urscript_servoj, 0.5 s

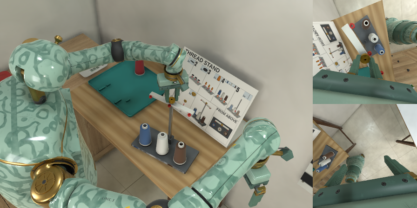R joints 116 45 -92 67 -133 139 151, 530 -355 426, 0 0 -100, 0 -100 0, 110. L joints 82 24 -63 90 137 -146 -155, 494 126 296, 0 0 -100, -100 8 0, 26. Torso joints 410. Base. Camera 167 -726 1236, 20 65 -73, 96 -29 0
servoj([2.0245, 0.7787, -1.6098, 1.1777, -2.3278, 2.4248, 2.6351]) # right
rq_move(0) # right
servoj([1.4362, 0.4245, -1.0967, 1.5631, 2.3927, -2.5484, -2.7137]) # left
rq_move(194) # left
set_torso([0.410])
set_base([0.000, 0.000, 0.0000])

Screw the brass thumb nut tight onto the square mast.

servoj([2.0252, 0.7794, -1.6096, 1.1794, -2.3278, 2.4252, 2.6357]) # right
servoj([1.4308, 0.4248, -1.0969, 1.5698, 2.3878, -2.5461, -2.7118]) # left
rq_move(159) # left
set_base([0.000, 0.000, -0.0001])
